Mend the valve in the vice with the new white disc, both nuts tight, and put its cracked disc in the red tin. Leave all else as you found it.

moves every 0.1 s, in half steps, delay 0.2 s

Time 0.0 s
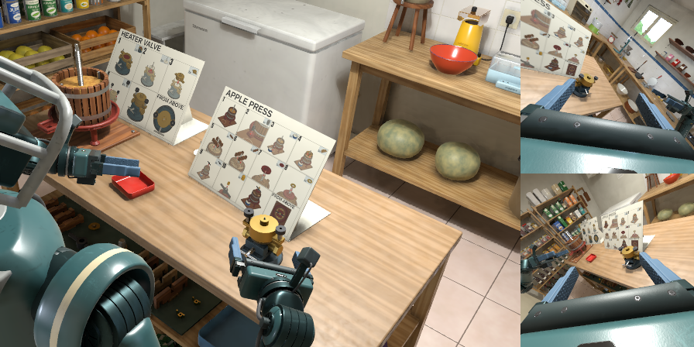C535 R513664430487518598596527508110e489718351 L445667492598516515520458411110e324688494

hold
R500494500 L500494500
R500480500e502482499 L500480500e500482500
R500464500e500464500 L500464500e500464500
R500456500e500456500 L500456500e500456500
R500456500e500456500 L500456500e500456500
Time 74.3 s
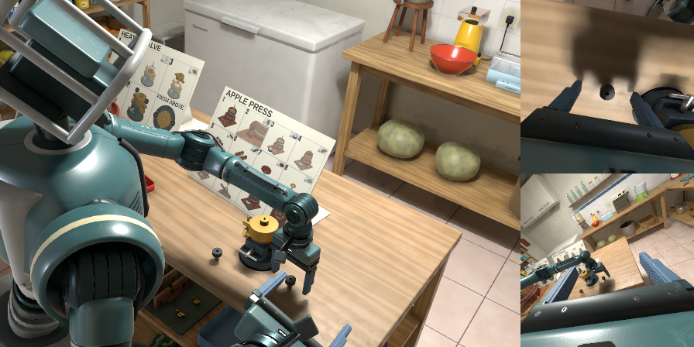C535 R530652388552518583579527445110e460706343 L535735482500600500427500569087e473671522

L496438505
L492430511500506500500
L488422520500514500500e497462533
L485432524501536497500e493462538
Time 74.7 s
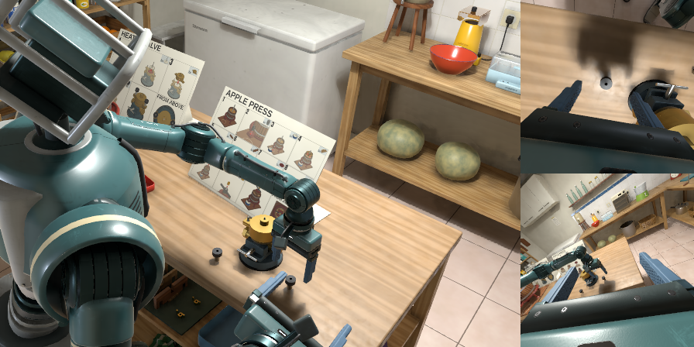C535 R530652388552518583579527445110e460706343 L534722483501600500429501570087e473667526

L488456520503570494500e490472532
L491474516504592491500e488480529
L492478515504598491500e485478531
L491478518507600492500
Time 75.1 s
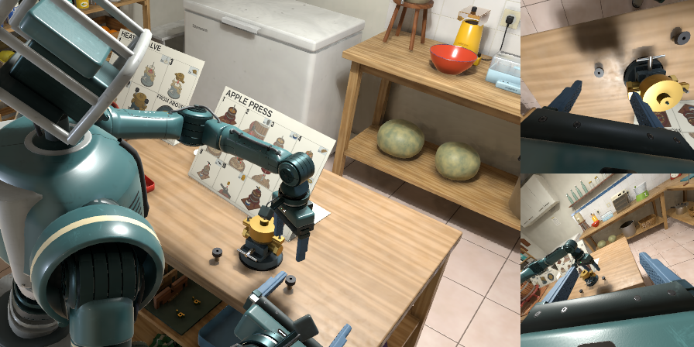C535 R530652388552518583579527445110e461706343 L531711487506600501469501595087e470660533

L490480519511600490500
L490484519512598489500
L489484522515600490500
L489486522516598492500e479478529
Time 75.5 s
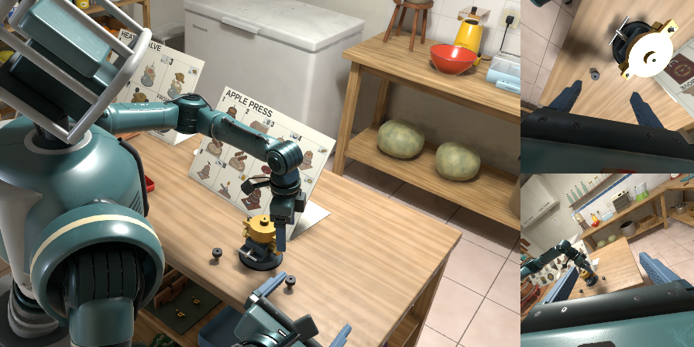C535 R530652388552518583579527445110e460706343 L529707491514599501544493590087e466656540

L488488524518596491500e476476531
L488488524519598490500
L486492525522598491500
L486496525524598490500
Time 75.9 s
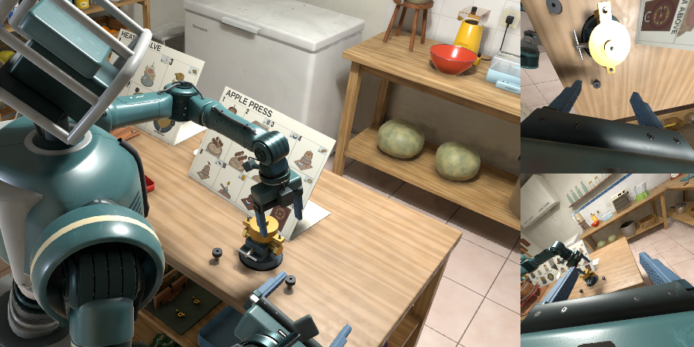C535 R530652388552518583579527445110e461706343 L526704496522597501592479534087e460651547

L485498524527594490500
L485500524528594490500e470482525
L486504525529594491500e467480527
L486508525532594492500
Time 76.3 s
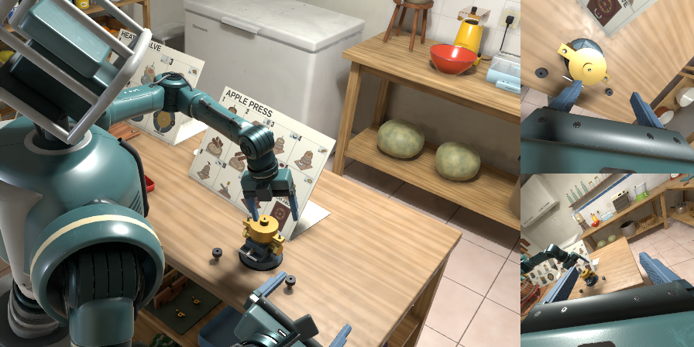C535 R530652388552518583579527445110e461706343 L523703502531595501587472459087e453648553

L487510523534594491500
L489512522536594490500
L489514522537594489500
L491512516529572491500
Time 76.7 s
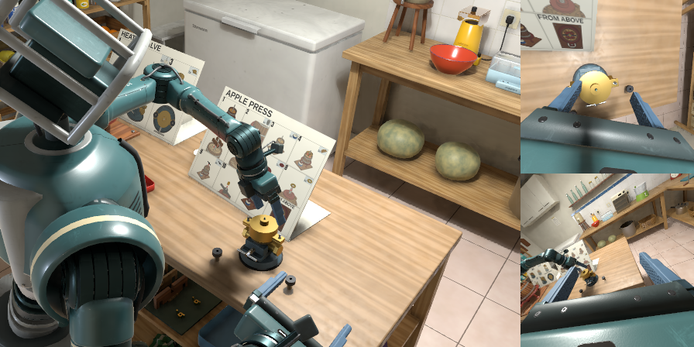C535 R530652388552518583579527445110e461706343 L520705507538593501535487407087e446646558

L497506506516534496500
L500502500
hold
hold
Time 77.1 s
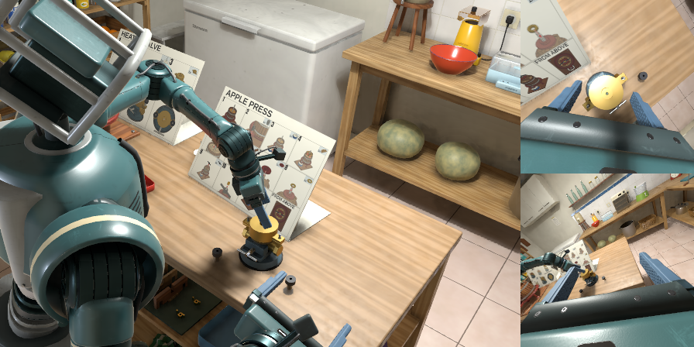C535 R530652388552518583579527445110e461706343 L519707509541591501502500400087e443645559

L500518500498498501500
L499534498
L499540498
L499536498
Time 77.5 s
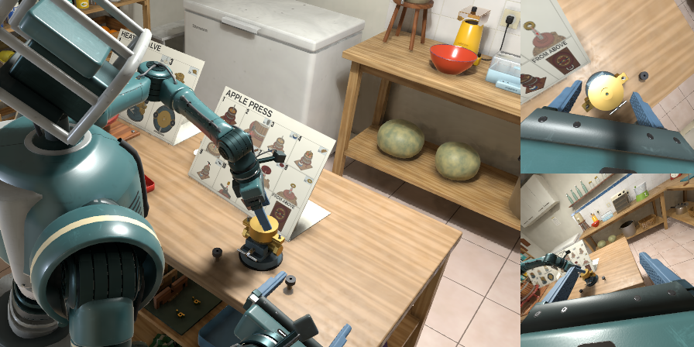C535 R530652388552518583579527445110e461706343 L519711509541591501503500400087e444647559

L500528500
L500520500e504502498
hold
hold
